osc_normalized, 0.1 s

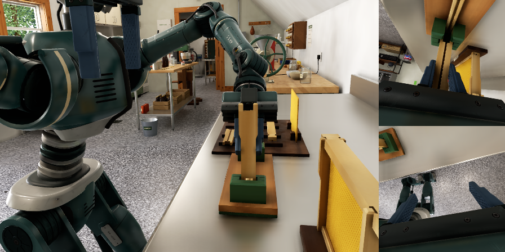R 298 -353 1206, -1 1 -100, -1 -100 -1, 110. L 457 -138 1026, 1 -71 -70, 100 0 1, 27. Base. Camera 478 -732 1224, -22 94 -25, 98 21 -4

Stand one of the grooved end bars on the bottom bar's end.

[0.000, 0.000, 0.000, 0.000, 0.000, 0.000, -1.00, 0.000, 0.000, -0.017, 0.000, 0.000, 0.000, 0.69, 0.000, 0.000, 0.000]
